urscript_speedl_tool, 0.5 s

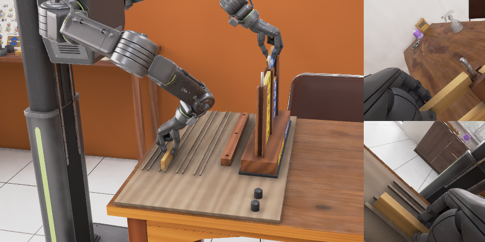R -62 672 1410, 0 100 0, -97 0 26, 7, tips 13 27 105, 21 46 107, 5 47 105, -8 34 54, -18 33 49. L 265 426 1568, 15 99 -3, -95 15 29, 6, tips 12 -29 104, 20 -48 105, 5 -47 105, -8 -36 47, -18 -35 43. Base. Camera 1479, -1 38 93, 100 3 0

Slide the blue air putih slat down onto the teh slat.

speedl(in_tool([0.000, 0.023, -0.094, 0.00, 0.00, 0.00]), a=5) # right
rq_move(255) # right
set_thumb([0.002, 0.009, -0.002]) # right
set_index([-0.003, -0.007, -0.002]) # right
set_middle([0.000, -0.007, -0.001]) # right
set_ring([0.000, 0.000, -0.003]) # right
set_little([0.001, 0.001, -0.006]) # right
speedl(in_tool([0.004, -0.004, 0.095, -0.33, 0.01, 0.00]), a=5) # left
rq_move(255) # left
set_thumb([0.000, 0.000, 0.000]) # left
set_index([0.000, 0.000, 0.000]) # left
set_middle([0.000, 0.000, 0.000]) # left
set_ring([0.000, 0.000, 0.000]) # left
set_little([0.000, 0.000, 0.000]) # left
set_base([0.000, 0.000, 0.000])
